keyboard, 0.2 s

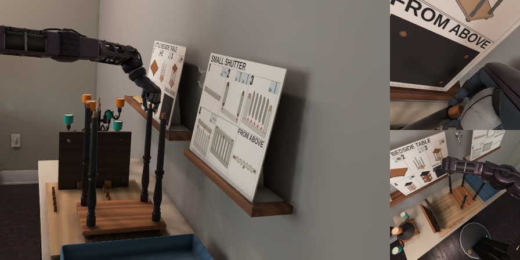R -133 293 1527, 0 100 -1, 96 -1 -29, 10, tips 10 23 105, 13 52 106, 6 38 52, -9 36 47, -18 35 43. Base. Camera 707, 2 23 97, 100 -9 0

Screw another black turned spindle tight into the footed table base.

> w2 q15 z7 thumb 0 -5 0 index -1 6 0 middle 0 -1 2 ring 0 -1 2 little 0 0 1
